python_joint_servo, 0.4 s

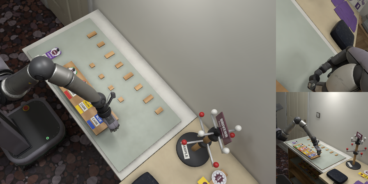R joints 151 20 -39 108 115 24 -74, 363 -521 82, 1 0 -100, -1 -100 0, 4, tips 13 26 104, 13 50 106, 5 36 59, -8 35 53. Torso joints 706. Base. Camera 110 -797 1314, 35 25 -90, 76 -64 11
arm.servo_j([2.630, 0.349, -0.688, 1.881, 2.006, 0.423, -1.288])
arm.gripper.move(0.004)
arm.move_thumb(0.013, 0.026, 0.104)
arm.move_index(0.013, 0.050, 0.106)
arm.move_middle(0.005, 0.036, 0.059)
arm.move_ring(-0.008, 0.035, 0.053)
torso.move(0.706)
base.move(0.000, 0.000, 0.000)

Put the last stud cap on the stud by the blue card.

arm.servo_j([2.599, 0.169, -0.515, 1.985, 2.093, 0.496, -1.146])
arm.gripper.move(0.000)
arm.move_thumb(0.013, 0.030, 0.104)
arm.move_index(0.013, 0.047, 0.105)
